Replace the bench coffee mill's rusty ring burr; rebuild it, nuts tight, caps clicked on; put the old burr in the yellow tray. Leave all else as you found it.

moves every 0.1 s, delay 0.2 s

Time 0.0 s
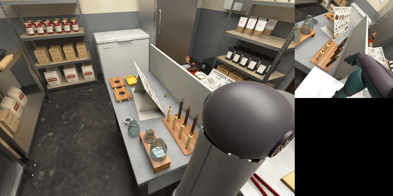C539 R591616344500600500463500593096t515488623i521606624m504606625r487607622l472604602e531536283 E478538

hold
E509503
E532511
E565521
E598532
E623540
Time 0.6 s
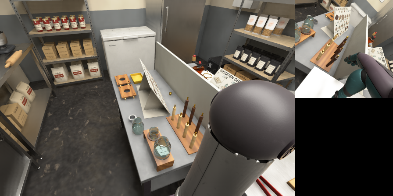C541 R604616333500600500473500596096t515488623i521606624m504606625r487607622l472604602e537535279 E485541

E636545
E635544
E620539
E591530
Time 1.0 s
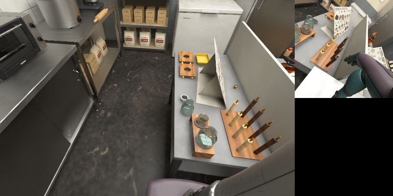C551 R643612265500600500528500596096t515488623i521606624m504606625r487607622l472604602e558532254 E516551

E555518
hold
hold
hold
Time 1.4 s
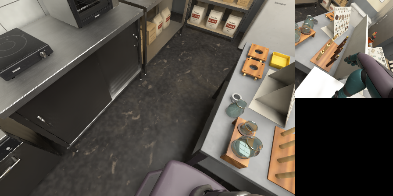C557 R647610221500600500556500583096t515488623i521606624m504606625r487607622l472604602e562530236 E534557

hold
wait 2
B500501500
B499508496
B496522490
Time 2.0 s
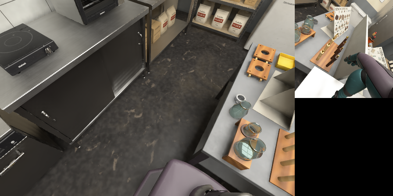C557 R647610219500600500557500582096t515488623i521606624m504606625r487607622l472604602e562530236 E535557

B494537483
B492548478
B492554474
R500500500 B492556474
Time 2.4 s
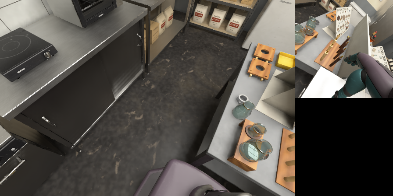C557 R646610220500600500557500582096t515488623i521606624m504606625r487607622l472604602e561530236 E535557

B492553475
B493545479
B495532484
B497517492
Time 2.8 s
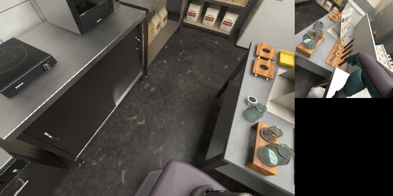C557 R647610219500600500557500582096t515488623i521606624m504606625r487607622l472604602e563530235 E535557

B499506497
B501504496
B503508491
B505515485
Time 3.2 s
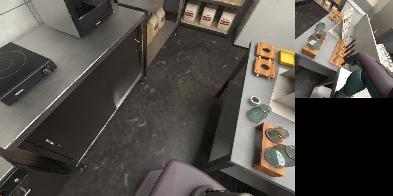C557 R647610219500600500557500582096t515488623i521606624m504606625r487607622l472604602e562530236 E535557

B507521481
B508525476
B510530471
B512534467
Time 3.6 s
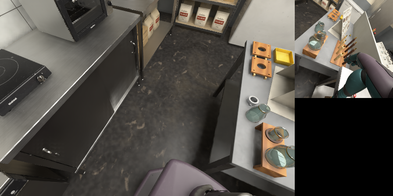C557 R647610219500600500557500582096t515488623i521606624m504606625r487607622l472604602e562530236 E535557

B513539463
B515543459
B516546454
B518550451
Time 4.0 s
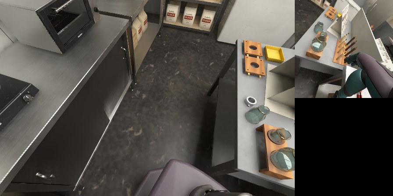C557 R647610220500600500557500582096t515488623i521606624m504606625r487607622l472604602e562530236 E535557

B519553448
B521556445
B522559441
B523562439
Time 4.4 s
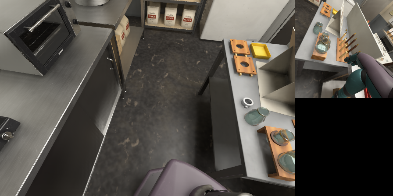C557 R647610219500600500557500582096t515488623i521606624m504606625r487607622l472604602e562530236 E535557

B523564437
B524566435
B525567434
B526568433
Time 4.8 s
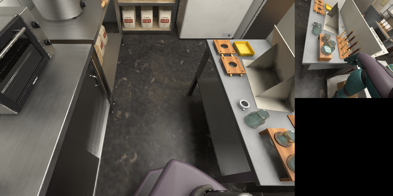C557 R647610219500600501557500582096t515488623i521606624m504606625r487607622l472604602e562530236 E535557

B526569432
B526570431
B526570431
B526569432
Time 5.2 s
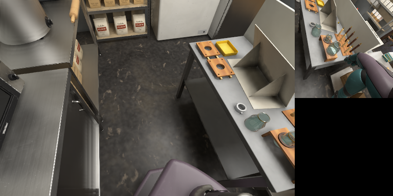C557 R647610219500600500557500582096t515488623i521606624m504606625r487607622l472604602e562530236 E535557

B526568433
B526567434
B525566435
B524565436
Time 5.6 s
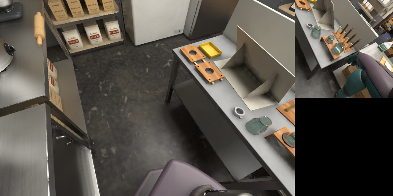C557 R647610219500600500557500582096t515488623i521606624m504606625r487607622l472604602e562530236 E535557

B522562439
B521560441
B521557444
B520554447
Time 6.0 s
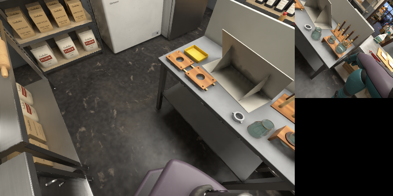C557 R647610219500600500557500582096t515488623i521606624m504606625r487607622l472604602e562530236 E535557

B518550450
B516547454
B515543458
B514539462
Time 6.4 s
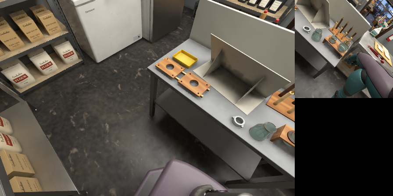C557 R647610219500600500557500582096t515488623i521606624m504606625r487607622l472604602e562530236 E535557

B512535466
B510531470
B508526475
B507521480
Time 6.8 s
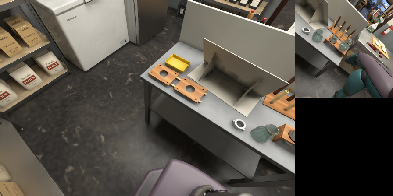C557 R647610219500600500557500582096t515488623i521606624m504606625r487607622l472604602e562530235 E535557

B505515485
B503510489
B502506494
hold
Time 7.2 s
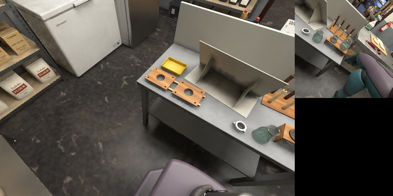C557 R647610219500600500557500582096t515488623i521606624m504606625r487607622l472604602e562530235 E535557

hold
hold
hold
hold
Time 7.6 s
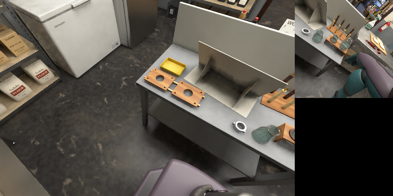C557 R647610219500600500557500582096t515488623i521606624m504606625r487607622l472604602e562530236 E535557

hold
Ri501500500r500492501l500499501
Ri502500500m501500500r500462496l502480507
Rm502500500r502437471l505448499
Ri502500500m502500500r502445450l507437472
Rr502472451l505457452
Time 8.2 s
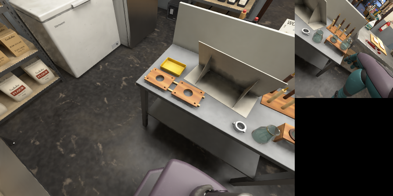C557 R647610219500600500557500582096t515488623i523605624m505606625r487568617l474582609e562530236 E535557

Rr501495472
Rl500500481
Rr500501497
R500500501r500500498l501500498
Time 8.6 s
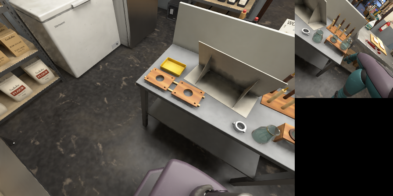C557 R647610219500600500557500582096t515488623i524605624m506606625r490540569l478539563e562530236 E535557

R502501505501499499500
R507503513502499497500
R512506524504498494500
R517509536506498492500
R519512547508497490500e501500498
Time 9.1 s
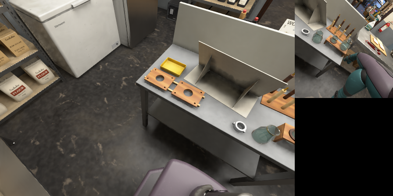C557 R648611222502600502556498583096t515488623i524605624m506606625r490540566l479539560e563530236 E535557

R520514557510498489500e501500496
R518516564511499488500e501500496
R515518570511501489500e502500497
R509520573511502491500e502501497
